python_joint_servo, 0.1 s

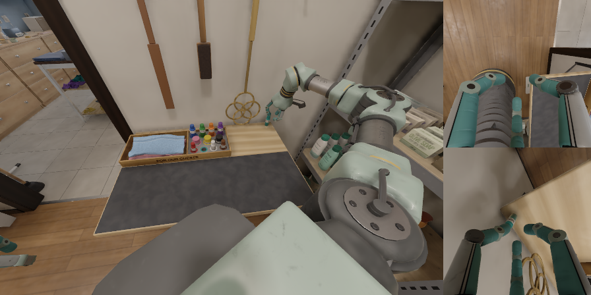R joints 89 81 -90 78 -123 86 61, 469 -659 105, 28 -15 -95, 0 99 -16, 28, tips 0 -22 147, 19 11 146, -19 11 146. L joints 127 64 -125 134 -116 88 41, 390 300 145, 18 1 -98, 98 1 18, 48, tips 0 32 147, 27 -16 147, -28 -16 147. Torso joints 269. Base. Head -36 46. Camera 90 -48 545, 56 -40 -72, -58 -81 0
right.servo_j([1.559, 1.422, -1.567, 1.355, -2.149, 1.498, 1.065])
right.gripper.move(0.028)
right.move_thumb(0.000, -0.022, 0.147)
right.move_index(0.019, 0.011, 0.146)
right.move_middle(-0.019, 0.011, 0.146)
left.servo_j([2.210, 1.110, -2.184, 2.334, -2.019, 1.543, 0.719])
left.gripper.move(0.048)
left.move_thumb(0.000, 0.032, 0.147)
left.move_index(0.027, -0.016, 0.147)
left.move_middle(-0.028, -0.016, 0.147)
torso.move(0.269)
base.move(0.000, 0.000, 0.000)
head.move(-0.621, 0.800)

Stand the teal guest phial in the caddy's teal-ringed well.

right.servo_j([1.556, 1.364, -1.570, 1.215, -2.117, 1.475, 0.990])
right.move_thumb(0.000, -0.023, 0.147)
right.move_middle(-0.019, 0.010, 0.146)
left.move_middle(-0.027, -0.016, 0.147)
base.move(0.000, 0.000, 0.001)
